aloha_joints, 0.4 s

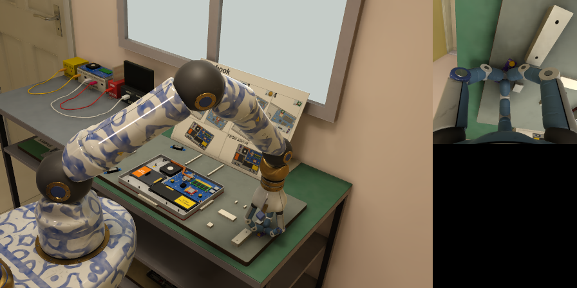R joints 51 46 25 98 -27 43 -89, 472 -262 21, -1 -1 -100, 23 97 -1, 8, tips 0 -11 133, 10 6 133, -11 6 133. Torso joints 519. Base. Camera -360 -677 812, 70 50 -50, 61 -79 7
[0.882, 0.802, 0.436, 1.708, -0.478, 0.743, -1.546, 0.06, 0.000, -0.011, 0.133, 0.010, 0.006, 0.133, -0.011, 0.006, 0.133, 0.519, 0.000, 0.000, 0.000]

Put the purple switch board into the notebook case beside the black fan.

[0.884, 0.795, 0.440, 1.708, -0.475, 0.750, -1.549, 0.00, 0.000, -0.008, 0.130, 0.004, 0.002, 0.129, -0.005, 0.004, 0.128, 0.519, 0.000, 0.000, 0.000]
